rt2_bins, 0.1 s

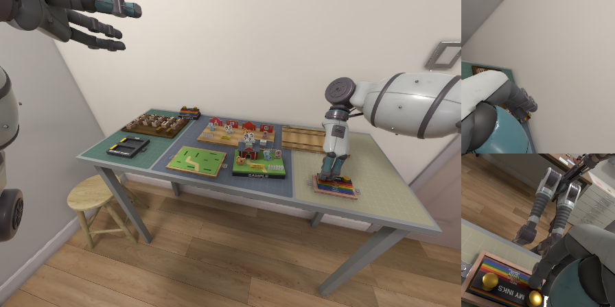R 713 -251 50, -1 1 -100, -96 28 1, 28, tips 21 34 153, 34 82 155, 9 82 154. L 658 300 446, 76 -62 -21, -54 -77 33, 119, tips 21 14 152, 30 -130 154, 6 -130 154. Base. Camera 251 13 454, 78 11 -62, 14 -99 0

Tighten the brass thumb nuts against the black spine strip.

0 128 128 128 128 129 129 194 128 128 128 128 128 128 128 128 128 128 128 128 128 128 128 0 128 128 128 128 128 128 128 128 128 128 128 128
